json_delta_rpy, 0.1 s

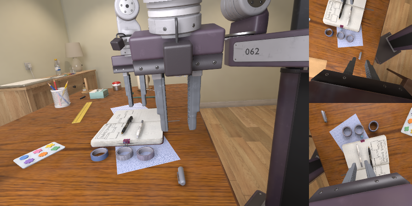R 372 -356 103, 0 0 -100, 74 -67 0, 30. L 454 -103 134, -18 -19 -97, -74 67 0, 34. Camera 647 89 250, -58 -76 -29, -78 63 -9

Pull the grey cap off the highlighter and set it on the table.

{"right": {"position": {"x": 0.4, "y": 0.0, "z": 11.7}}}
